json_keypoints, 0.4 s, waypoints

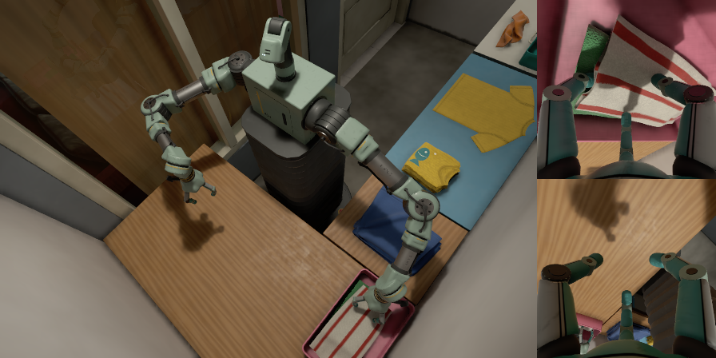R 468 -113 1049, 0 1 -100, -100 -8 0, 74, tips 0 -45 147, 39 22 147, -39 23 147. L 346 632 828, 26 -4 -96, 45 89 9, 80, tips 0 47 146, 43 -25 147, -41 -24 147. Base. Camera 554 605 2204, -23 -42 -88, -68 72 -16
{"right": {"points": [468.3, -114.0, 1169.2, 515.1, -109.2, 1049.1, 421.1, -117.0, 1049.3], "thumb": [0.0, -45.4, 146.5], "index": [39.0, 22.1, 146.7], "middle": [-39.1, 22.9, 146.9]}, "left": {"points": [313.8, 636.9, 944.0, 368.2, 676.7, 832.8, 323.0, 587.8, 824.0], "thumb": [0.0, 47.3, 146.4], "index": [42.8, -24.8, 146.9], "middle": [-41.0, -23.9, 146.6]}, "base": [0.0, 0.0, 0.000]}

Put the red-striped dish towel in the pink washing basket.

{"right": {"points": [468.5, -114.2, 1169.1, 515.1, -109.4, 1049.0, 421.2, -117.1, 1049.3], "thumb": [0.0, -45.6, 146.6], "index": [39.2, 22.0, 146.6], "middle": [-38.8, 22.8, 146.9]}, "left": {"points": [318.3, 637.2, 946.3, 367.5, 676.4, 832.6, 322.2, 587.7, 826.2], "thumb": [0.0, 47.4, 146.2], "index": [41.8, -24.8, 146.9], "middle": [-41.1, -23.8, 146.0]}, "base": [0.1, 0.0, 0.000]}
